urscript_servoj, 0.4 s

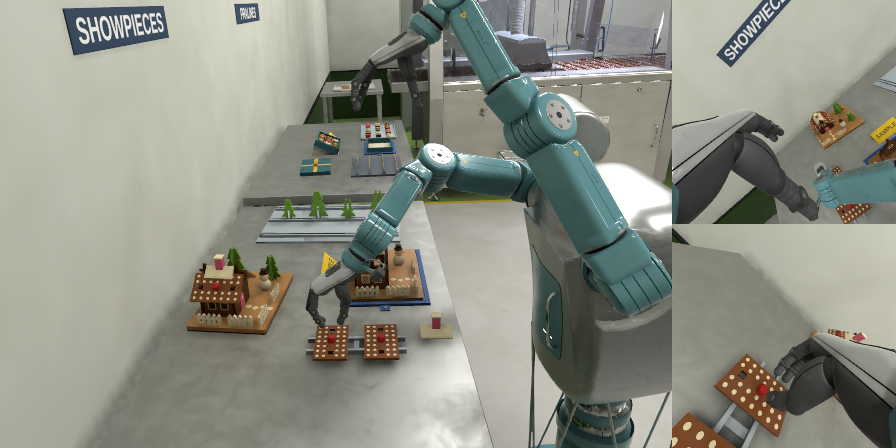R joints 121 -6 -115 66 81 -61 78, 632 68 72, 0 1 -100, 100 2 0, 24, tips 15 27 124, 24 66 126, 6 66 126. L joints 159 -19 -47 8 54 -110 26, 496 9 525, 6 0 -100, -100 0 -6, 96, tips 15 12 123, 21 -106 124, 4 -106 125. Torso joints 203. Base. Camera 530 1039 711, 7 -92 -39, -100 -5 -6
servoj([2.1128, -0.1075, -2.0156, 1.1515, 1.4175, -1.0634, 1.3615]) # right
rq_move(192) # right
set_thumb([0.015, 0.027, 0.124]) # right
set_index([0.024, 0.066, 0.126]) # right
set_middle([0.006, 0.066, 0.126]) # right
servoj([2.7733, -0.3311, -0.8251, 0.1431, 0.9480, -1.9115, 0.4608]) # left
rq_move(0) # left
set_thumb([0.015, 0.012, 0.123]) # left
set_index([0.021, -0.106, 0.124]) # left
set_middle([0.004, -0.106, 0.125]) # left
set_torso([0.203])
set_base([0.000, 0.000, 0.0000])

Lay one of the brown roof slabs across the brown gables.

servoj([2.0359, -0.1185, -1.9709, 1.1154, 1.3334, -1.0951, 1.3777]) # right
set_thumb([0.015, 0.026, 0.124]) # right
set_middle([0.006, 0.067, 0.126]) # right
servoj([2.7803, -0.3401, -0.8207, 0.1156, 0.9431, -1.9022, 0.4487]) # left
set_base([0.000, 0.000, -0.0001])
